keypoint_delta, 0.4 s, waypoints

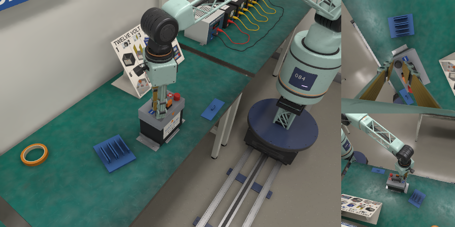R -19 733 728, 0 100 0, -32 0 95, 35. Base. Camera 932, 3 72 69, 100 -3 0

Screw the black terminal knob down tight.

R500500500528500522471500478 B500500500
